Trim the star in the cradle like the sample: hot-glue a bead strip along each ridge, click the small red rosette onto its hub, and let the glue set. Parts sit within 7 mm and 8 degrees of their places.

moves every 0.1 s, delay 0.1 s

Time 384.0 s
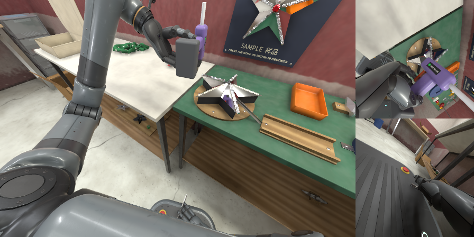C548 R523734254486598516432479570019t558603574i533642597m506635615r478644597e592618238 L513532353592498460495400493038t517478624i527414625m506433626r486433621e426573321

R497502500 Li501508500
R499503500i500501499 Li501508500
R500504500i500501499 Li501508500
Li501508500
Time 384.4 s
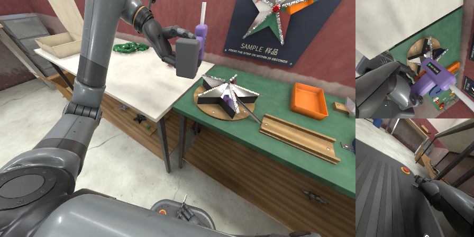C548 R522735254485598516433478571020t558603574i533643596m506636615r478644597e590619238 L513532353592498460495400493038t517478624i527414625m506433626r486433621e426573321

R500499500i500501499 Li501508500
Ri500501499 Li501508500
Li501508500
Ri500501499 Li501508500
Ri500501499 Li501508500
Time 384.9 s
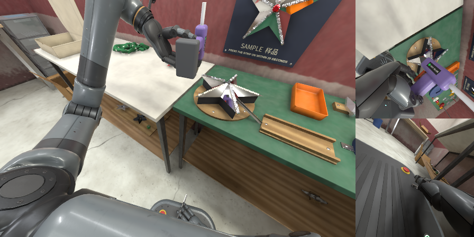C548 R522734254485598516432479571021t558603574i534645594m506636615r478644597e591618238 L513532353592498460495400493038t517478624i527414625m506433626r486433621e426573321

Li501508500
Ri500501498 Li501508500
Li501508500
R499501501 Li501508500
R497501501i500501498 Li501508500
R496500501i500501498 Li501508500
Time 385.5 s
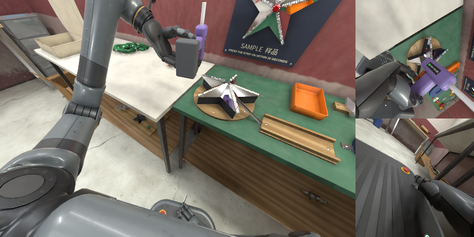C548 R521734254485598516432478571020t558603574i533643596m506636615r478644597e590619238 L513532353592498460495400493038t517478624i527414625m506433626r486433621e426573321

R496500501i500501498 Li501508500
R497501502i500501498 Li501508500
R497501502i500501498 Li501508500
R497500502i500501498 Li501508500
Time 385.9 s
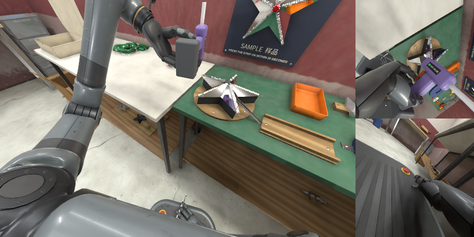C548 R520735255485598516432478571019t558603574i533641598m506636615r478644597e589619238 L513532353592498460495400493038t517478624i527414625m506433626r486433621e426573321

R497500501i500501498 Li501508500
R498500501i500501498 Li501508500
Ri500501498 Li501508500
Ri500501498 Li501508500
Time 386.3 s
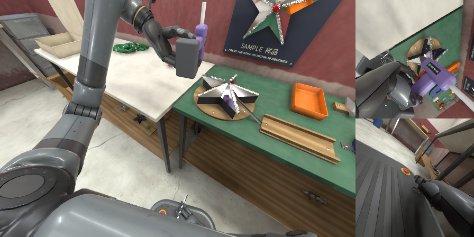C548 R519735255486598516432479571018t558603574i533640601m506636615r478644597e589619238 L513532353592498460495400493038t517478624i527414625m506433626r486433621e426573321

R500500500i500501498 Li501508500
Ri500501499 Li501508500
R501498499 Li501508500
R504492498 Li501508500
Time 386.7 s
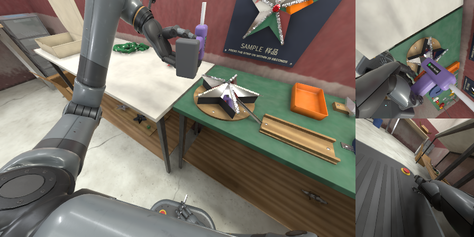C548 R519734255486598516432479571018t558603574i533639601m506636615r478644597e589619238 L513532353592498460495400493038t517478624i527414625m506433626r486433621e426573321

R507489497 Li501508500
R511493495 Li501508500
R512498494500500499500i500501499 Li501508500
R508500496 Li501508500
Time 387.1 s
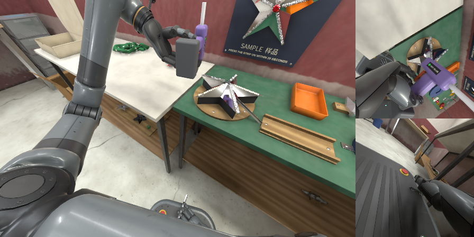C548 R523731254486598516432479571018t558603574i533639601m506635615r478644597e593617237 L513532353592498460495400493038t517478624i527414625m506433626r486433621e426573321

Li501508500
Ri500501499 Li501508500
Ri500501499 Li501508500
R500501500 Li501508500
R500503500i500501499 Li501508500
R499505500500500501500i500501499 Li501508500
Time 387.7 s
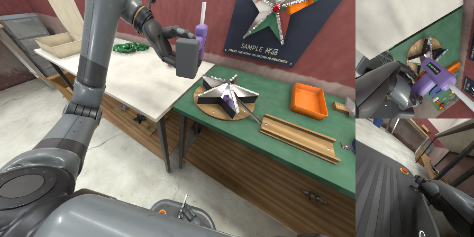C548 R524732253487598516432479571019t558603574i533641599m506635615r478644597e594617237 L513532353592498460495400493038t517478624i527414625m506433626r486433621e426573321

R499506500 Li501508500
R499505501i500501499 Li501508500
R500504500i500501499 Li501508500
R500499500 Li501508500
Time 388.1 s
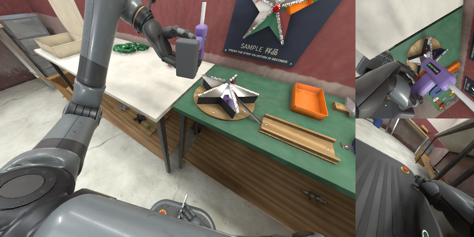C548 R523734253486598516433479571019t558603574i533642598m506636615r478644597e592618237 L513532353592498460495400493038t517478624i527414625m506433626r486433621e426573321

Ri500501499 Li501508500
R500499500i500501499 Li501508500
Li501508500
Ri500501499 Li501508500
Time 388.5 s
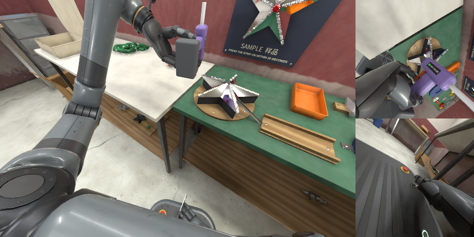C548 R523734253486598516433479571020t558603574i533643597m506636615r478644597e592618237 L513532353592498460495400493038t517478624i527414625m506433626r486433621e426573321

Ri500501499 Li501508500
Li501508500
R500501499501501500500i500501499 Li501508500
R499502499i500501499 Li501508500
R498502500500501500500 Li501508500
R498501501i500501499 Li501508500
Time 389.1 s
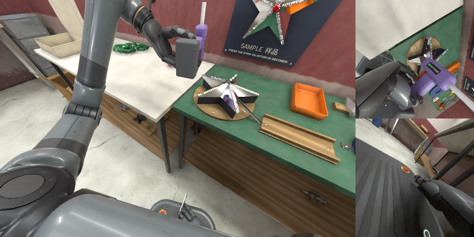C548 R523734253486598516433478571020t558603574i534644595m506636615r478644597e592618237 L513532353592498460495400493038t517478624i527414625m506433626r486433621e426573322

R498500501i500501499 Li501508500
R497500501 Li501508500
R497500501i500501498 Li501508500
R497500502 Li501508500
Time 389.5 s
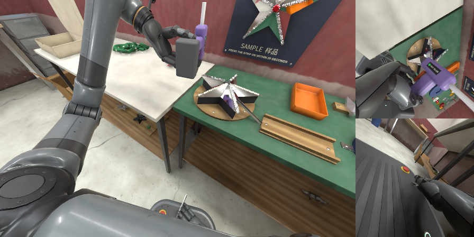C548 R522734253486598516434479572021t558603574i534645594m506636615r478644597e591619237 L513532353592498460495400493038t517478624i527414625m506433626r486433621e426573321

R497500502 Li501508500
R497500502i500501498 Li501508500
R497500501i500501498 Li501508500
R497500501i500501498 Li501508500
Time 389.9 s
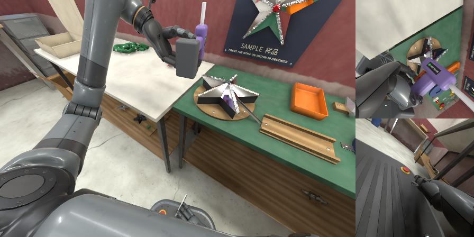C548 R521734254486598516433479572019t558603574i533643597m506636615r478644597e590619237 L513532353592498460495400493038t517478624i527414625m506433626r486433621e426573321

Ri500501498 Li501508500
Ri500501498 Li501508500
Ri500501498 Li501508500
Ri500501498 Li501508500
Ri500501498 Li501508500
R500498500i500501498 Li501508500
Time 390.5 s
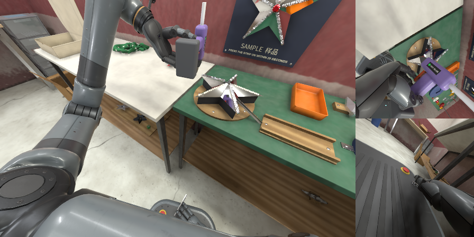C548 R520735254486598516434479572018t558603574i533640600m506636615r478644597e590619237 L513532353592498460495400493038t517478624i527414625m506433626r486433621e426573321

R500496501i500501498 Li501508500
R498496502i500501498 Li501508500
R497498502i500501499 Li501508500
R496499503 Li501508500
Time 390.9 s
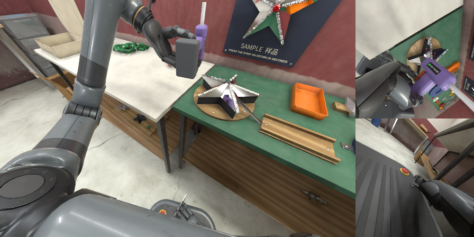C548 R520733255486598516433479572017t558603574i533638602m506636615r478644597e591619237 L513532353592498460495400493038t517478624i527414625m506433626r486433621e426573321

R496500503 Li501508500
R497501502 Li501508500
R499502501 Li501508500
R500502500i500501499 Li501508500
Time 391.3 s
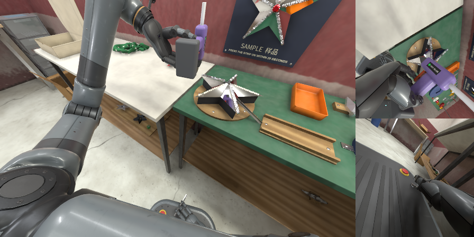C548 R518734256486598516433479572018t558603574i533639601m506636615r478644597e590619237 L513532353592498460495400493038t517478624i527414625m506433626r486433621e426573321

R500502500 Li501508500
R499502500 Li501508500
R499502500i500501499 Li501508500
R499502500i500501499 Li501508500
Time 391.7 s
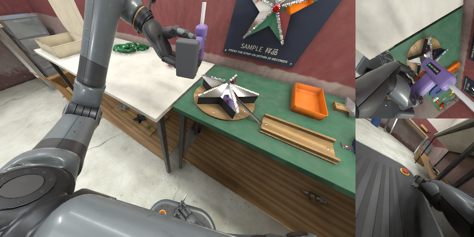C548 R518734256486598516434478572018t558603574i533640600m506636615r478644597e589619237 L513532353592498460495400493038t517478624i527414625m506433626r486433621e426573321

R499501501 Li501508500
R498501501i500501499 Li501508500
R498501502i500501499 Li501508500
R498502501 Li501508500
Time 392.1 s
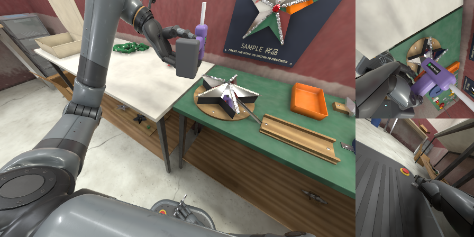C548 R518735256486598517434478571019t558603574i533641599m506637614r478644597e588620237 L513532353592498460495400493038t517478624i527414625m506433626r486433621e426573321

R498501501i500501499 Li501508500
R498501501i500501499 Li501508500
R498501502 Li501508500
Ri500501499 Li501508500
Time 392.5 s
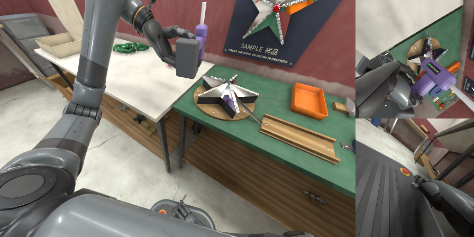C548 R517735257486598516434478571020t558603574i533642597m506637614r478644597e587620238 L513532353592498460495400493038t517478624i527414625m506433626r486433621e426573321

R499501501i500501499 Li501508500
R498501501 Li501508500
R498500502i500501499 Li501508500
R499500501i500501499 Li501508500
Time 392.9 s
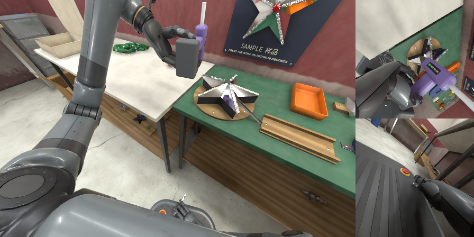C548 R516735258486598516433478571020t558603574i533643597m506637614r478644597e587620238 L513532353592498460495400493038t517478624i527414625m506433626r486433621e426573321

Li501508500
Ri500501499 Li501508500
Ri500501499 Li501508500
Li501508500
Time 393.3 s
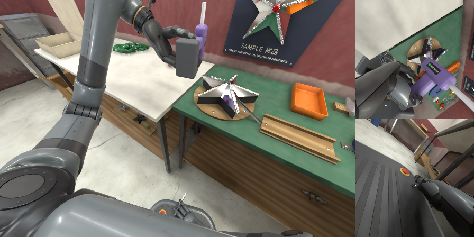C548 R516735258486598516433479572020t558603574i533644595m506636615r478644597e586620238 L513532353592498460495400493038t517478624i527414625m506433626r486433621e426573321

Ri500501499 Li501508500
Ri500501499 Li501508500
Re499500504 Li501508500
Ri500501498e497499510 Li501508500
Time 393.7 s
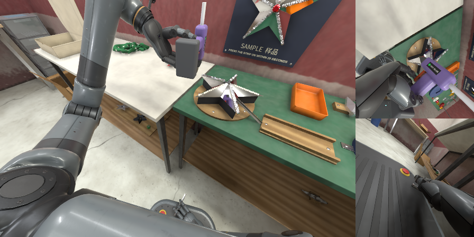C548 R516735258486598516434479572021t558603574i534645594m506636615r478644597e586620238 L513532353592498460495400493038t517478624i527414625m506433626r486433621e426573321

Re496499514 Li501508500
R499500500e495499515 Li501508500
Ri500501498e495499514 Li501508500
R499500501i500501498 Li501508500
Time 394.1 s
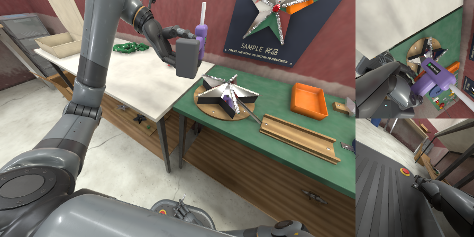C548 R516735258486598516434479572020t558603574i533643596m506636615r478644597e585620243 L513532353592498460495400493038t517478624i527414625m506433626r486433621e426573321

R498501501i500501498 Li501508500
R498500502i500501498 Li501508500
R497500502i500501498 Li501508500
R497499502i500501498 Li501508500
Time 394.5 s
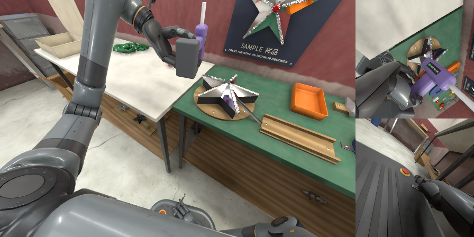C548 R515736258486598516434479572019t558603574i533642598m506636615r478644597e584620245 L513532353592498460495400493038t517478624i527414625m506433626r486433621e426573321

R497498502i500501498 Li501508500
R498497502i500501498 Li501508500
R499495501i500501498 Li501508500
R499491500i500501498 Li501508500
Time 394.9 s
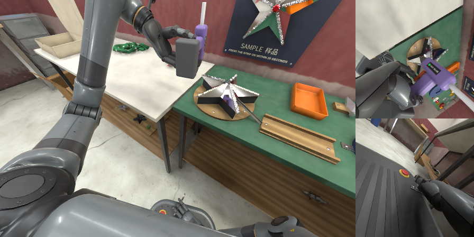C548 R514735259486598516433479572018t558603574i533640600m506636615r478644597e584620245 L513532353592498460495400493038t517478624i527414625m506433626r486433621e426573321

R500488500i500501499 Li501508500
R500485500 Li501508500
R501486499 Li501508500
R500491499 Li501508500
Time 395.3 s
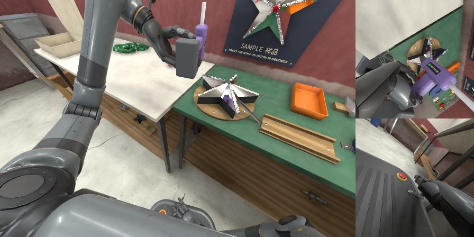C548 R514729259486598516433479572018t558603574i533640600m506636615r478644597e588618246 L513532353592498460495400493038t517478624i527414625m506433626r486433621e426573321

R500497500i500501499 Li501508500
Li501508500
Ri500501499 Li501508500
R500497501i500501499 Li501508500
R500487505499498499500i500501499 Li501508500
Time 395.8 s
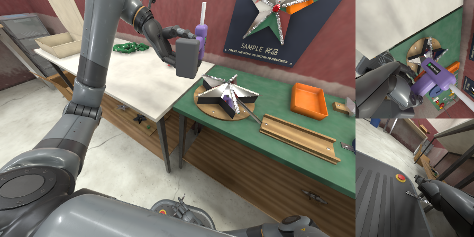C548 R514728259486598516434479572019t558603574i533641599m506635615r478644597e590617246 L513532353592498460495400493038t517478624i527414625m506433626r486433621e426573321

R500480514498496497500i500501499e516487514 Li501508500
R499482531496491494500i500501499e512483527 Li501508500
R499488544494487492500i500501499e506481536 Li501508500
R499491550494485492500i500501499e499481540 Li501508500
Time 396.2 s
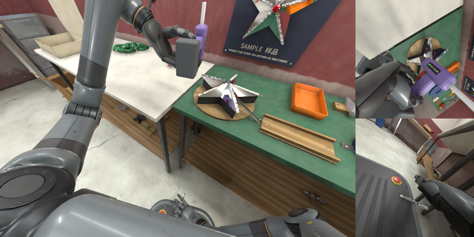C548 R514721266490599512428484567019t558603574i533642598m506635615r478644597e595612252 L513532353592498460495400493038t517478624i527414625m506433626r486433621e426573322

R498493546494486493500i500501499e493482539 Li501508500
R499495536495489494500i500501499e491485532 Li501508500
R499496524497493496500i500501499e492489522 Li501508500
R500498511i500501499 Li501508500
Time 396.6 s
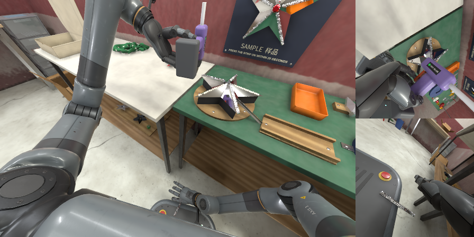C548 R514719285500600501414499551019t558603574i533643597m506635615r478644597e593604268 L513532353592498460495400493038t517478624i527414625m506433626r486433621e426573321

R500500501500500500500i500501499 Li501508500
Ri500501499 Li501508500
Ri500501499 Li501508500
Ri500501499 Li501508500
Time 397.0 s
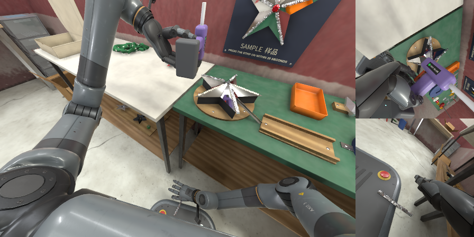C548 R514719285500600501414499551020t558603574i534644595m506635615r478644597e592604269 L513532353592498460495400493038t517478624i527414625m506433626r486433621e426573322

Ri500501499 Li501508500
Ri500501499 Li501508500
Ri500501499e506506486 Li501508500
Ri500501499e510512474 Li501508500
Ri500501498e509513470 Li501508500
Re506511472 Li501508500
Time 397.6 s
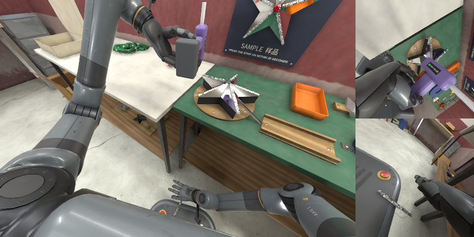C548 R514718285500600501414499551021t558603574i534645594m506635615r478644597e594607263 L513532353592498460495400493038t517478624i527414625m506433626r486433621e426573321

R501500500e504510474 Li501508500
Ri500501498e503510475 L500500500i501508500
Ri500501498e501509477 Li501508500
R500500499i500501498e500508478 Li501508500
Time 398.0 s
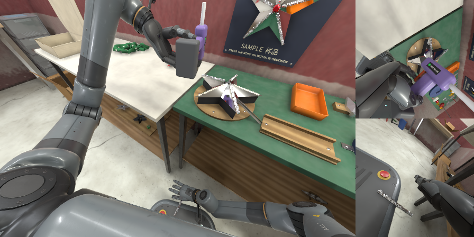C548 R514719285499600501414499551020t558603574i533643596m506635615r478644597e596611252 L513532353592498460495400493038t517478624i527414625m506433626r486433621e426573321

Ri500501498e499507479 Li501508500
Ri500501498e498507481 Li501508500
Ri500501498 Li501508500
Ri500501498e499502493 Li501508500
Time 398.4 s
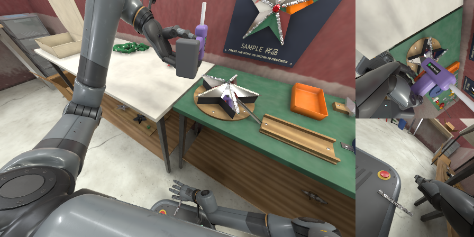C548 R514719285499600501414499551019t558603574i533642598m506635615r478644597e596614244 L513532353592498460495400493038t517478624i527414625m506433626r486433621e426573321

Ri500501498 Li501508500
Ri500501498 Li501508500
Ri500501498 Li501508500
Ri500501498 Li501508500
Rt510492505i500498503m500498501 Li501508500
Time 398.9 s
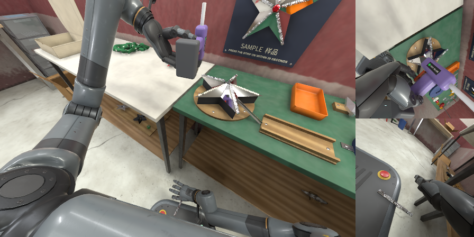C548 R514719285499600502414499551018t558603574i533639601m506635615r478644597e596615242 L513533353592498460495400493038t517478624i527414625m506433626r486433621e426573321

Rt522467521i498487511m500491504r501495505 Li501508500
Rt514437539i497476518m500481508r502483515 Li501508500
Rt480413546i497477516m500476508r502477518 Li501508500
Rt445416532i498479512m500480505r502477515 Li501508500
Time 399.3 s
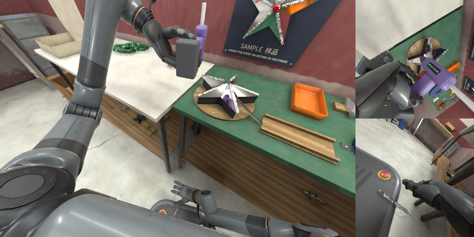C548 R514719285499600502414499551043t578564601i531623615m506623621r479634607e596615242 L513533353592498460495400493038t517478624i527414625m506433626r486433621e426573321

Rt446443514m500489502r502478510 Li501508500
Rt465467499r502485506 Li501508500
Rt484485496 Li501508500
Rt493499499i500497501m500497500r501494501 Li501508500
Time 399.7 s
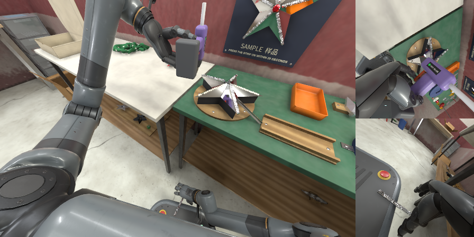C548 R514719285499600502414499551096t522492624i529607623m506607625r482609620e596615242 L513533353592498460495400493038t517478624i527414625m506433626r486433621e426573321

Rt496509501i499492502m500491500r501490501 Li501508500
R500501500t499515501i499489501m500488500r501487500 Li501508500
R500502500t500514500i499487500m500488500r501488500 Li501508500
R500502500t500510500i499489500m500488500r501489500 Li501508500
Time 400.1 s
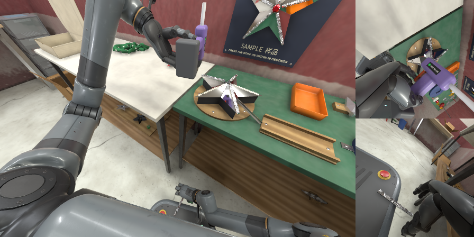C548 R514719285499600502414499551076t517503624i528595625m506596625r483595621e595615242 L513533353592498460495400493038t517478624i527414625m506433626r486433621e426573321

Rt500511500i499489500m500488500r501488500 Li501508500
R500502501t499513500i499487500m500488500r501488500 Li501508500
R500502501t500514500i499489500m500488500r501488500 Li501508500
R500502500t500511500i499488500m500488500r501488500 Li501508500
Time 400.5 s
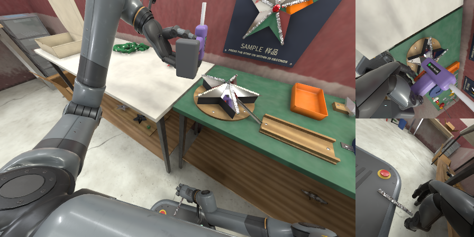C548 R514720286499600502414499551048t517517624i527580625m506582625r484581621e595615242 L513533353592498460495400493038t517478624i527414625m506433626r486433621e426573321

R500502500500500499500t500509500i499488500m500488500r501488500 Li501508500
R500502501t500508500i499488500m500488500r501488500 Li501508500
R500502501t500501500i500498500m500499500r501494500 Li501508500
R500503501t500506498i500497499m500498499r500495500 Li501508500
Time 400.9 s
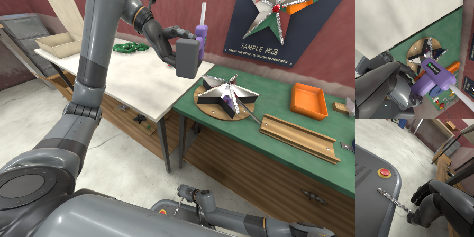C548 R514721286500600501414500551027t517525624i525568625m506569625r486568621e594616242 L513533353592498460495400493038t517478624i527414625m506433626r486433621e426573321

R500503501499500500500t500503500i500497500m500496500 Li501508500
R500502501t500502500i500497500m500497500 Li501508500
R500502501t500503500i500496500m500498500 Li501508500
R500502500t500499500i500499500 Li501508500
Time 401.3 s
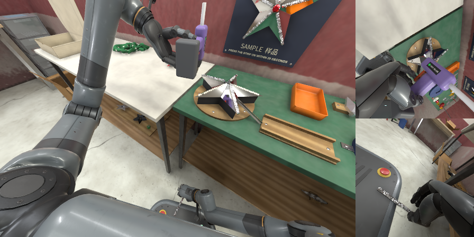C548 R514722286500600500414500551022t517528624i525566625m506567625r486565621e593616243 L513533353592498460495400493038t517478624i527414625m506433626r486433621e426573321

R500502500t500503499i500498499m500498499 Li501508500
R500502501t500499500i500501500m500498500 Li501508500
R500502501t500502500i500499500m500499500 Li501508500
R500502500t500505499i500497500 Li501508500
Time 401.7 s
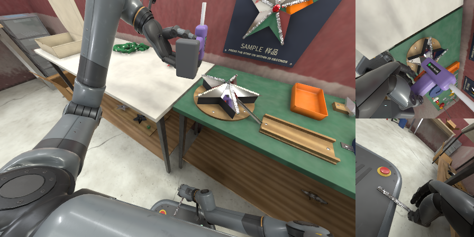C548 R514723287500600501414500551019t517530623i525565624m506565624r486565621e592616243 L513533353592498460495400493038t517478624i527414625m506433626r486433621e426573321

R500502500t501506499i500496499 Li501508500
Rt500498500i500501500 Li501508500
R500501501 Li501508500
Rt499495501 Li501508500
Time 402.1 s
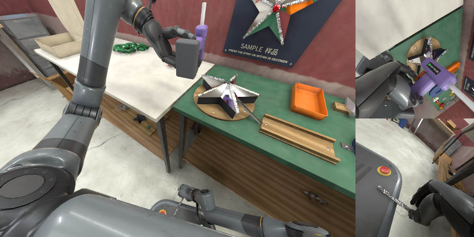C548 R514724287500600501414500551015t517532623i525563624m506565624r486565621e592617243 L513533353592498460495400493038t517478624i527414625m506433626r486433621e426573321

R500501500500499500500 Li501508500
R500501500 Li501508500
R500501500 Li501508500
R500501500 Li501508500
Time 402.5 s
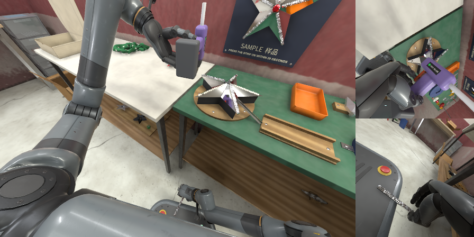C548 R514724287500600500414500550020t517529623i525564624m506565624r486565621e591617243 L513533353592498460495400493038t517478624i527414625m506433626r486433621e426573321

Li501508500
Li501508500
R500500500 Li501508500
Li501508500
Li501508500
R500502501 Li501508500
R499505501500499500500 Li501508500
R498506500 Li501508500
